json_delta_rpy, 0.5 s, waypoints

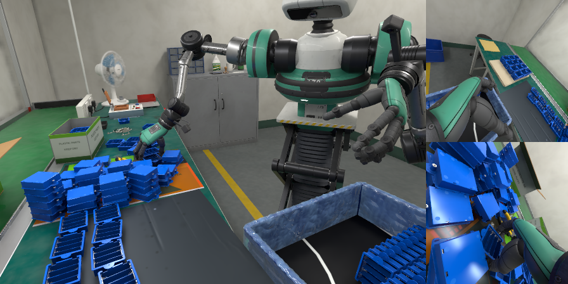R 392 -532 779, -13 -31 -94, 89 -46 3, 58, tips 15 11 125, 24 84 126, 6 84 126, -10 40 65, -22 39 59. L 563 116 1012, 35 -77 -54, -82 -53 23, 96, tips 15 12 123, 21 -106 124, 4 -106 125, -13 -107 122, -28 -104 102. Camera 1082 130 1171, -82 -46 -35, -47 88 -4

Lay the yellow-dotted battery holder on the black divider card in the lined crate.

{"right": {"position": {"x": 0.0, "y": -0.1, "z": 0.1}, "grip": 0.42, "thumb": {"thumb_x": 0.1, "thumb_y": 15.1, "thumb_z": -1.8}, "index": {"index_x": -0.4, "index_y": -8.1, "index_z": -1.0}, "middle": {"middle_x": 0.0, "middle_y": -10.6, "middle_z": -2.1}, "ring": {"ring_x": 0.1, "ring_y": -0.1, "ring_z": -6.2}, "little": {"little_x": 0.6, "little_y": 0.5, "little_z": -4.9}}}
